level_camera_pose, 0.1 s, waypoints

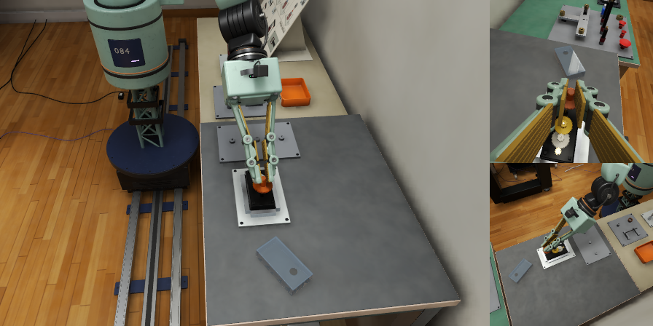R 49 566 533, 14 64 -76, -98 0 -19, 13. Base. Camera 684, 1 71 70, 100 -2 0
R512642383514564424402500481013 B500500500

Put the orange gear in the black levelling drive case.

R512645386514564424402500482000
